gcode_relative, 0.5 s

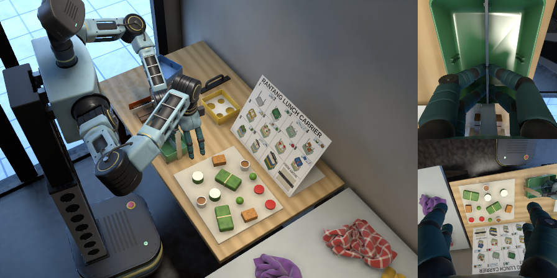R 327 -326 1235, 0 0 -100, 0 100 0, 112, tips 19 -66 131, 19 66 131, -19 66 131, -19 -66 131. L 352 13 862, 0 0 -100, -99 -14 0, 0, tips 19 6 130, 19 -6 130, -19 -6 131, -19 7 131. Base. Camera 28 -1145 2312, 26 57 -78, 91 -41 0

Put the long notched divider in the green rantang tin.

T2 G91 G1 X0.0 Y0.0 Z-12.0
